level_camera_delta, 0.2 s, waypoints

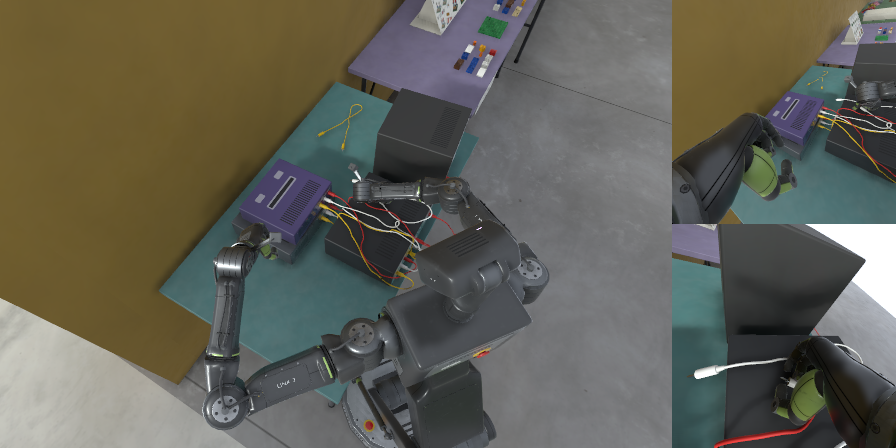R 150 1270 875, -11 96 25, 89 -1 45, 11, tips 17 29 106, 18 65 108, 7 43 74, -10 41 65, -22 39 58. L -173 973 509, 39 91 15, 36 0 -93, 11, tips 18 -29 106, 17 -65 107, 6 -43 74, -10 -40 66, -21 -39 60. Base. Camera 1391, 0 86 51, 100 0 0

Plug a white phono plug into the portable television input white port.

R504491486500500500501t500500500i500501500m500500500r500500501l501500501 L500500500500500500501t500500500i500500500m500500500r500500499l500500500 B500500500
